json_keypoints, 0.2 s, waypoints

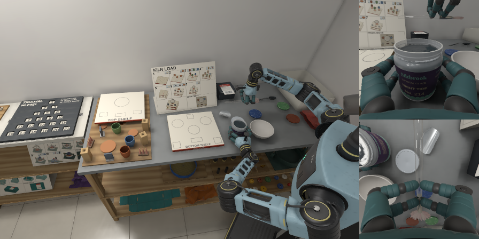R 476 -380 136, 1 -1 -100, 65 -76 1, 0, tips 19 -8 107, 19 9 108, -19 9 107, -19 -8 107. L 435 -224 52, 59 -80 -9, -80 -59 0, 77, tips 19 45 131, 19 -48 131, -19 -48 131, -19 45 131. Base. Camera 302 613 918, 38 -58 -72, -83 -56 2
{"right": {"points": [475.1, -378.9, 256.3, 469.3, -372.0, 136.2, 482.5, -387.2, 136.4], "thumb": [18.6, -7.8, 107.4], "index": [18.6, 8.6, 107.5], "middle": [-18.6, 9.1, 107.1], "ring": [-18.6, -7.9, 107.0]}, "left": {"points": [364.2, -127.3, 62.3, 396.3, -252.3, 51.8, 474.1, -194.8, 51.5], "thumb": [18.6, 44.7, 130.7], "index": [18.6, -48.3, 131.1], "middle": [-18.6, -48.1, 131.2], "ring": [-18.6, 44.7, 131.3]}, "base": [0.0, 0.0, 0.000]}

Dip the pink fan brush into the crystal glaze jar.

{"right": {"points": [459.0, -340.6, 261.6, 452.2, -332.4, 141.7, 465.3, -347.5, 141.5], "thumb": [18.6, -0.3, 101.9], "index": [18.6, -4.4, 96.5], "middle": [-18.6, -2.8, 97.1], "ring": [-18.6, 4.1, 97.0]}, "left": {"points": [364.6, -127.7, 62.1, 402.5, -248.3, 51.8, 468.5, -199.6, 51.5], "thumb": [18.6, 17.9, 127.0], "index": [18.6, -5.3, 123.0], "middle": [-18.6, -6.0, 123.2], "ring": [-18.6, 3.9, 122.4]}, "base": [-0.1, 0.1, 0.000]}
